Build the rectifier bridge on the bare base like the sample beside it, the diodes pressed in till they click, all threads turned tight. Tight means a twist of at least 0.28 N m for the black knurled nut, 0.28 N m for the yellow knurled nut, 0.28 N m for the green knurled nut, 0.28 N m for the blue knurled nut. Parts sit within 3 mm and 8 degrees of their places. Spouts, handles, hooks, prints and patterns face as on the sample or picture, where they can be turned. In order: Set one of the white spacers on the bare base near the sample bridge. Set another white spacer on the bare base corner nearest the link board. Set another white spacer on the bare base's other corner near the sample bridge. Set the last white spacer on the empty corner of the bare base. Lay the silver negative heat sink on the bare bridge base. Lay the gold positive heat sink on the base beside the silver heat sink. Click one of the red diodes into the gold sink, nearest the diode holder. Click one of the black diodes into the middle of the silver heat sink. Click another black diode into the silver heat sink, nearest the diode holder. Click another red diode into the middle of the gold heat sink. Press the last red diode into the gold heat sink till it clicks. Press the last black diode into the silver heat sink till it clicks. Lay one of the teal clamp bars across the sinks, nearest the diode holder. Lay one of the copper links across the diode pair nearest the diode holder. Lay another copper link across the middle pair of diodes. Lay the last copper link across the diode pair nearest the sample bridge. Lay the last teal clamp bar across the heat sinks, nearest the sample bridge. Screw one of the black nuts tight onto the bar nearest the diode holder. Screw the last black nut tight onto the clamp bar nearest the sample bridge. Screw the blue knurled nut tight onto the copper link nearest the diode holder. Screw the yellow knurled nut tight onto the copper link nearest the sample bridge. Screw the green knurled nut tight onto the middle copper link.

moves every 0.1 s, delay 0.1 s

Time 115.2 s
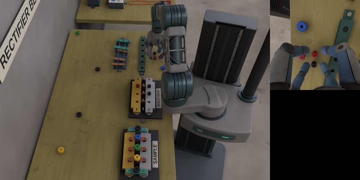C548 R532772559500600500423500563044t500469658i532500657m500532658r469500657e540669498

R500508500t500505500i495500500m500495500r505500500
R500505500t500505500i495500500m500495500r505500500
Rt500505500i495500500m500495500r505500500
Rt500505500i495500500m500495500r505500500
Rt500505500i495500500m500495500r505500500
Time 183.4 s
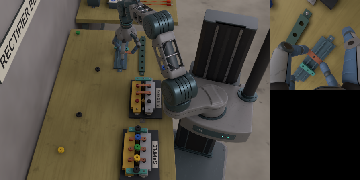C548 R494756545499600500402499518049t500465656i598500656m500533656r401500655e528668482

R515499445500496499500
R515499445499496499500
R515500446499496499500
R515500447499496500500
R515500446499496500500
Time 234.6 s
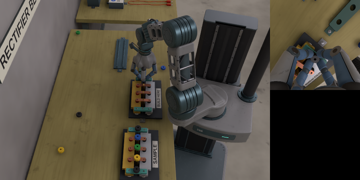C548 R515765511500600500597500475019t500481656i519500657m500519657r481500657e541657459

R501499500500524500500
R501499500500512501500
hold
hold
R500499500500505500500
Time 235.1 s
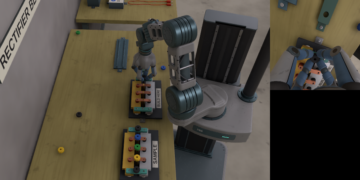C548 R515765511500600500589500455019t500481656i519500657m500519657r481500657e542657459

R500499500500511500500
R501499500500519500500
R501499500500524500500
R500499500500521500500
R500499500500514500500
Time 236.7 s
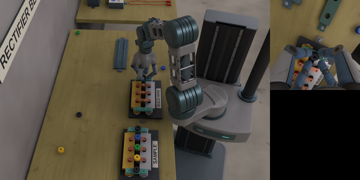C548 R515762511500600500598500481030t500476656i524500657m500525657r476500656e542656458

R500500500500441500500t500498501i502500501m500502501r498500501
R501500500500441500500
R500501500500444500500
R500502500500449500500t500499500i501500500r499500500
R500503500500461500500
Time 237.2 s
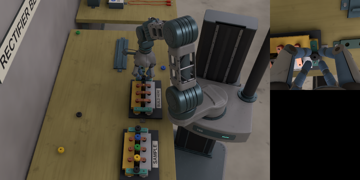C548 R515763511500600500565500576033t500474657i526500658m500526658r474500657e542656458

R500503500500475500500
R500502500500488500500
hold
hold
R500501500t500504500i495500500m500494500r505500500
R500502500
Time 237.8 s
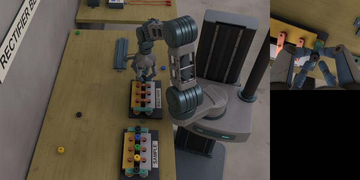C548 R515764511500600500546500589034t500474657i526500658m500526658r474500657e542657459

Rt500504500i495500500m500494500
Rt500505500i495500500m500494500r505500500
Ri495500500m500497500r505500500
Rt500505498i492500497m500491496r508500497
R500501500500505500500t500516491i474500485m500473484r525500486
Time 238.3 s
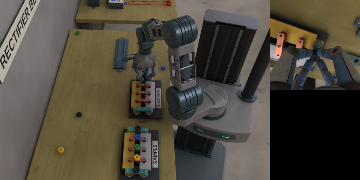C548 R515764511500600500546500589022t500479658i521500658m500520659r479500658e542657459

R500501500500512500500t500526483i460500470m500459469r539500471
R500500499500522500500t500529480i457500465m500456464r543500466
R500500500500529500500t500528481i458500466
R500500500500526500500
R500500500500518500500m500457465
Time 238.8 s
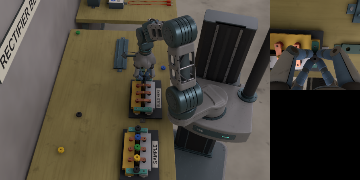C548 R515765511500600500576500565019t500481656i519500657m500518657r481500657e542657459

R500500500500509500500t500527482
hold
hold
R500500500500507500500
R500500500500515500500
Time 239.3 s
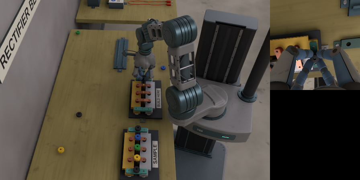C548 R515765511501600500582499557019t500481656i519500657m500518657r481500657e541657459

R500500500500526501500
R500500500500533501500
R500500500500529500500
R500500500499520500500
R500500500500511501500
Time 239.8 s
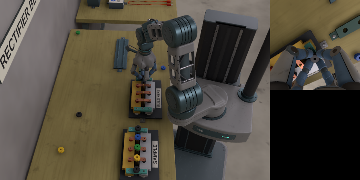C548 R515765511500600500599500515019t500481656i519500657m500518657r481500657e541657459

hold
R500500500500502500500
hold
hold
R500500500500508500500
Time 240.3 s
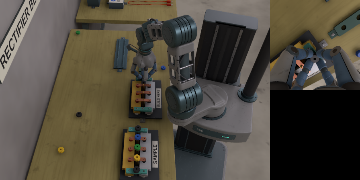C548 R515765511500600500599500512019t500481656i519500657m500518657r481500657e541657459

R500500500500514500500
R500500500500516501500
R500500500500516501500
R500500500500511500500
hold
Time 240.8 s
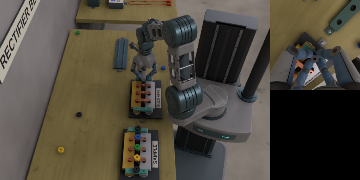C548 R515765511500600500600500490019t500480656i519500657m500518657r481500657e541657459

hold
R500499500t500521488i466500477m500465476r534500476
R500498500t500507497i487500494m500487494r513500494
R500494500t500499500i501500500m500501500r499500500
R499490499500501501500t500497500i503500500m500503500r497500500
R494484496500495501500t500496499i504500499m500505499r495500499
R487483492500487500500t500486500i515500499m500517498r485500499
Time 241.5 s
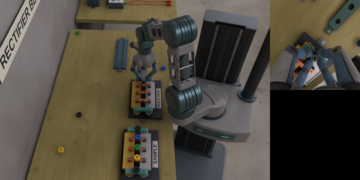C548 R515762511500600500600500490024t500478656i521500657m500521658r478500657e542656457

R477489485500475500500t500488501i514500500m500515500r486500500
R468494479500465500500m500510500
R462497475500460500500t500497501
R459499473500459500500
R458500472500459500500
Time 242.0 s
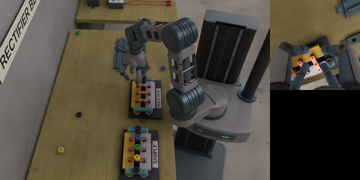C548 R499757500500600500589500546052t500465657i536500657m500536657r464500657e539656452

R458500472500459500500
R458500472500459500500e483509494
R458501473500459500500
R458501472500459501500
R457501473500459501500
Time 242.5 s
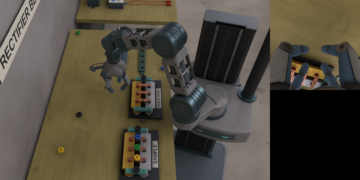C548 R477757485501600501531499595052t500465657i536500657m500536657r464500657e529660449

R458504473500458501500
R458508472500458500500
R458516472499459500500
R458523473499459501500
R461523475500460501500
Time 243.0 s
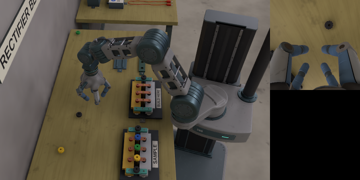C548 R454763470501600500455500589052t500465657i536500657m500536657r464500657e513668448

R465520477500462501500
R474515483500471501500
R483510490500481501500
R492504495500491501500
hold
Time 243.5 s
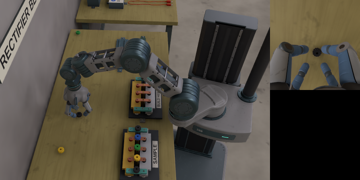C548 R439771461500600501415500553052t500465657i536500657m500536657r464500657e503676447

hold
hold
hold
R500507499499500500500t500505500i495500500m500495500r504500500
R501513498
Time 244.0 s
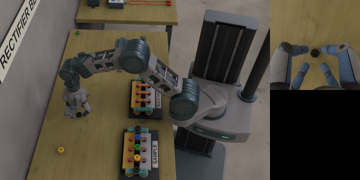C548 R439771461500600501415499553052t500465657i536500657m500536657r464500657e503676447

R501513499t500505500r504500500
R500508500t500505500i495500500m500495500r504500500
R500503500t500505500i495500500r504500500
R500501500t500505500i495500500m500496500r504500500
Rt500505500i495500500m500495500r504500500
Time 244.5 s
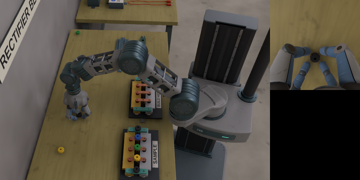C548 R439776460500600500415500553036t500473657i528500657m500528657r470500657e502677448

Rt500505500i495500500r504500500
Rt500505500i495500500m500495500r504500500
Rt500505500i495500500m500495500r504500500
Rt500505500i495500500m500495500r504500500
Rt500500499i495500500m500501500r504500500
